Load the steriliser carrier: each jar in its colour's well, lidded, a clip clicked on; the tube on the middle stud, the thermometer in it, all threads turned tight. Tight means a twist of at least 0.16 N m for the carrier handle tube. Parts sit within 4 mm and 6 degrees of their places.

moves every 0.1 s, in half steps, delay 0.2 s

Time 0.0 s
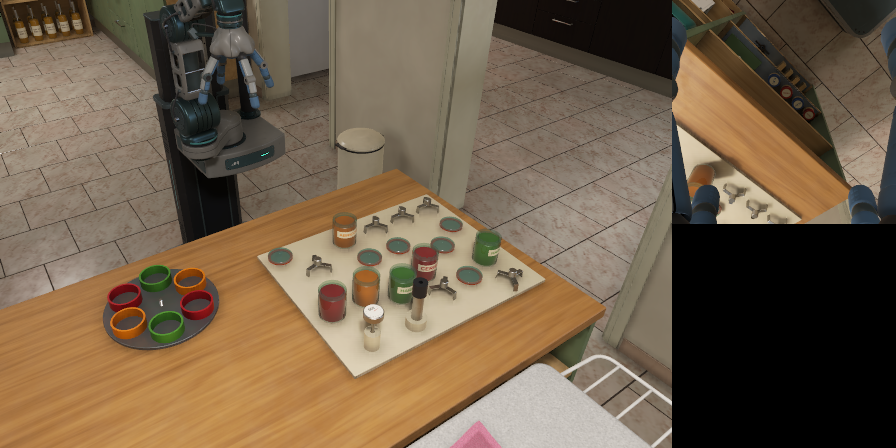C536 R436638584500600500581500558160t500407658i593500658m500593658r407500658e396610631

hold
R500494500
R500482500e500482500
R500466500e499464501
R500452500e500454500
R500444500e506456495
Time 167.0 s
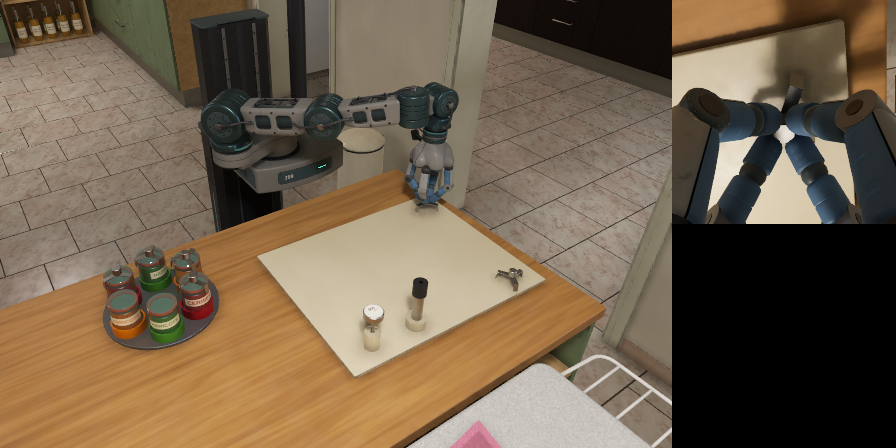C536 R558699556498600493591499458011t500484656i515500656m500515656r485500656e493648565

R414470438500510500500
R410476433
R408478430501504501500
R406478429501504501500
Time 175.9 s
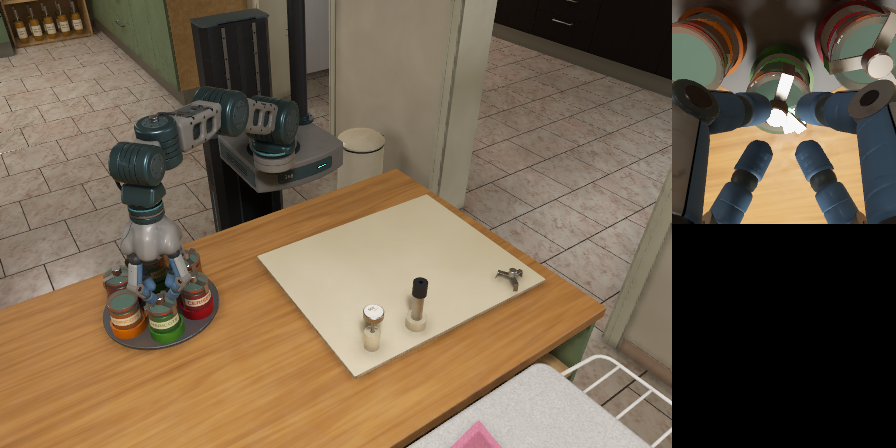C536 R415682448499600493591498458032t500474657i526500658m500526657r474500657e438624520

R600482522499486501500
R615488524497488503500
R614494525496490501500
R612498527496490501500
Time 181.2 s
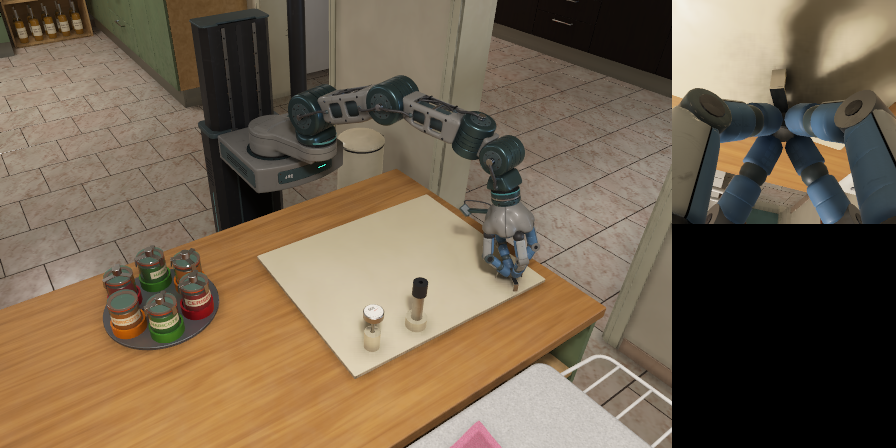C536 R596701485520595476597485520011t500485656i515500656m500515656r485500656e531630550

R411468484500510500500
R394470484500508500500
R389476483501508501500e442440511
R385480479501508501500
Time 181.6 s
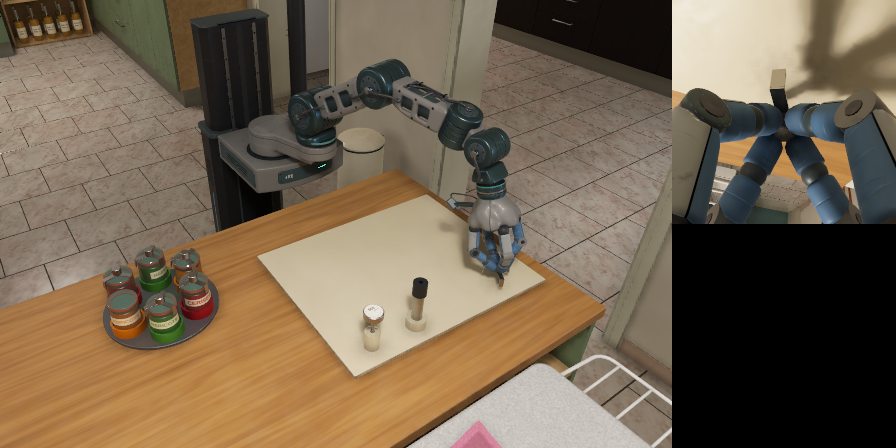C536 R584695483519595475597484516011t500485656i515500656m500515656r485500656e524619551

R386482480501508501500
R383482480501508501500
R383482480501510501500
R386484480501510501500
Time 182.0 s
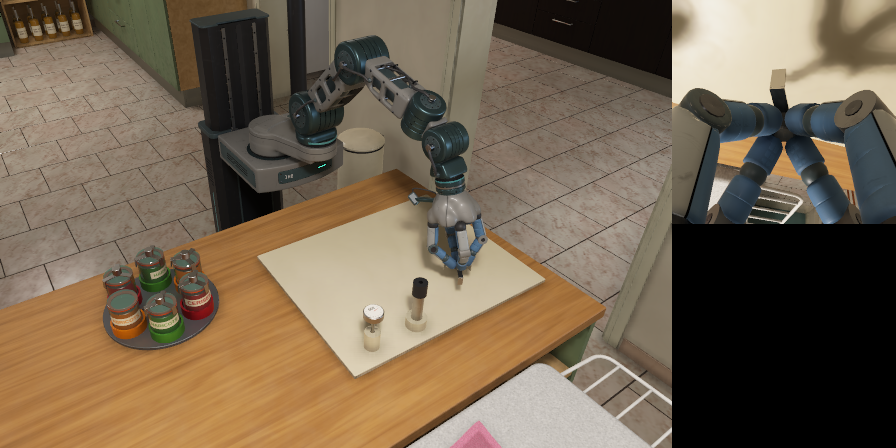C536 R564691480518595474598484511011t500485656i515500656m500515656r485500656e511607553

R386484480501510501500
R385484479501510501500
R386482480500512500500
R386482480500512500500
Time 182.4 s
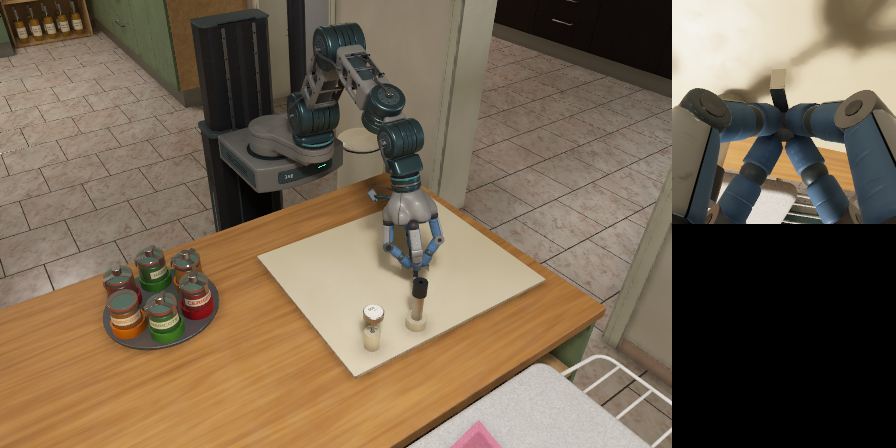C536 R537687475516595473599484504011t500485656i515500656m500515656r485500656e498600554

R385484482501512501500
R383484480501514501500
R386484480500514500500
R387484482500514500500
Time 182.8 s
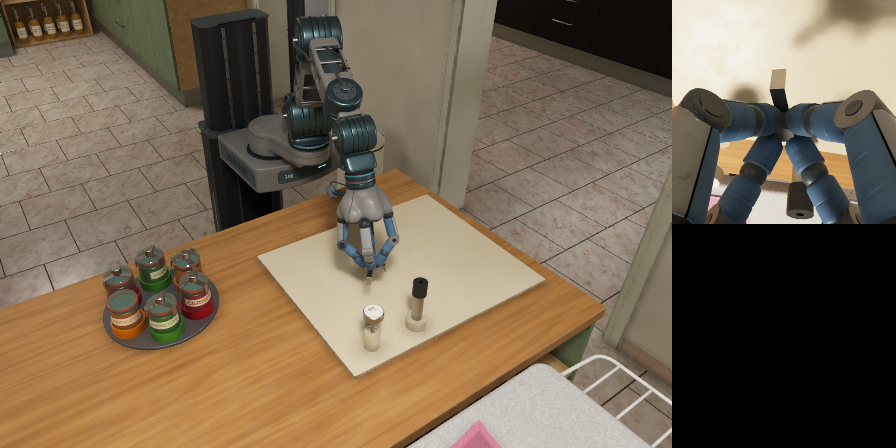C536 R516684472514595472599484497011t500485656i515500656m500515656r485500656e487597555

R386482480501514501500
R385482479501514501500
R385482479500512500500
R386484480500512500500
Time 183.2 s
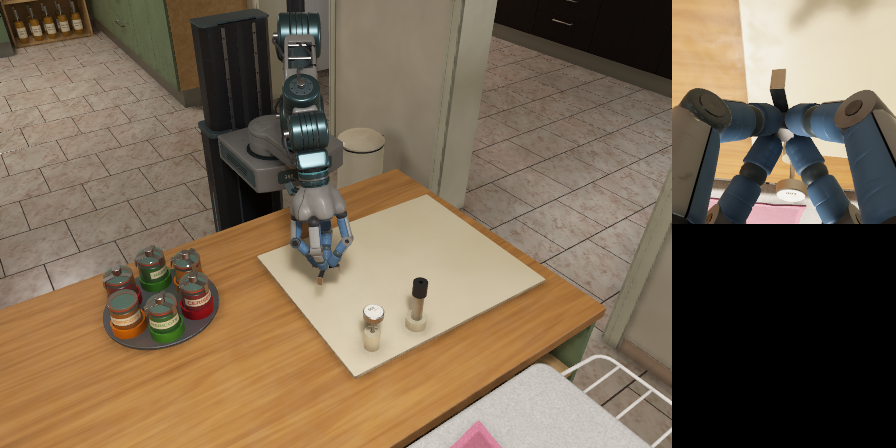C536 R489680467511595471598485485011t500485656i515500656m500515656r485500656e477595554

R385484482500514500500
R386484480500514500500
R385484482500514500500
R386484480500514500500e451512477
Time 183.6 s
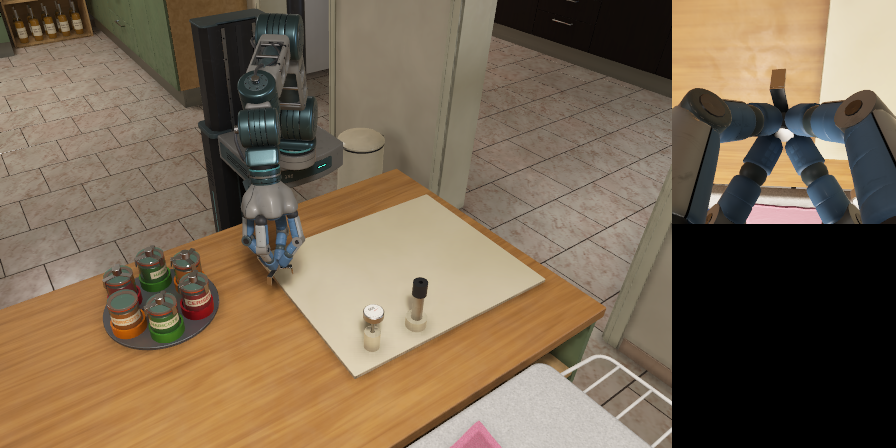C536 R468677464508595470596485478011t500485656i515500656m500515656r485500656e467595551

R386484480500512500500e449514474
R386484480500512500500
R383484480500512500500
R383486480500512500500
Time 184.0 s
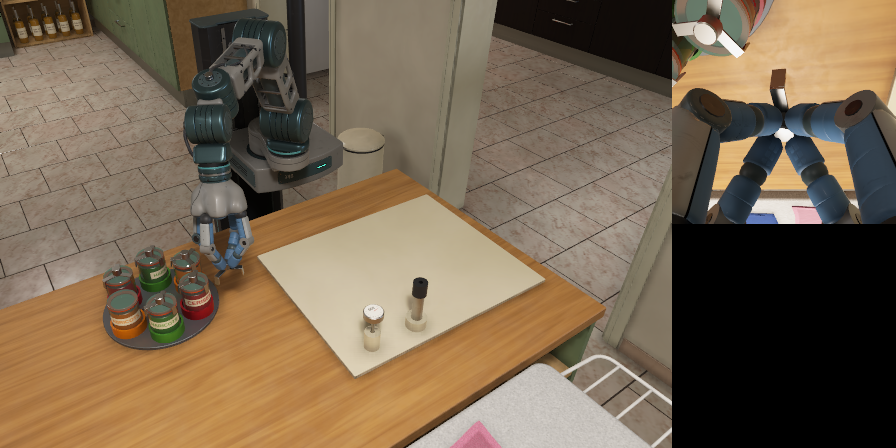C536 R442673459505595470593485467011t500485656i515500656m500515656r485500656e456597546

R386488480499512501500
R386494480499510501500
R389506480499510499500
R393524482499508499500
